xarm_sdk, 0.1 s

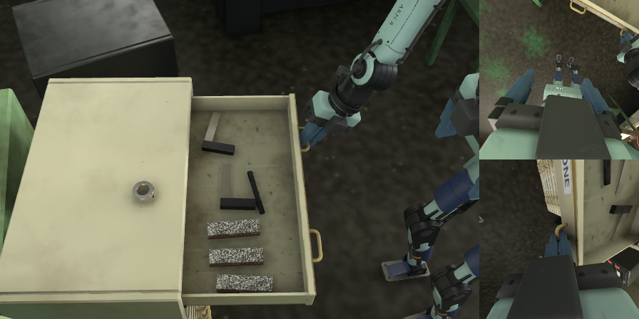R 442 -144 21, 43 -8 -90, 89 -14 44, 7. L 336 140 314, 0 0 -100, 0 -100 0, 94. Camera 724 465 880, -12 -56 -82, -98 21 0
right.set_servo_cartesian([441.9, -144.0, 20.6, 154.0, 0.5, 80.7])
right.set_gripper_position(61)
left.set_servo_cartesian([335.8, 140.5, 314.4, -180.0, 0.0, -0.1])
left.set_gripper_position(850)

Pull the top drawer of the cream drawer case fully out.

right.set_servo_cartesian([435.1, -142.5, 20.7, 154.1, 0.0, 79.2])
right.set_gripper_position(0)
left.set_servo_cartesian([335.4, 140.4, 314.4, -180.0, 0.0, -0.1])
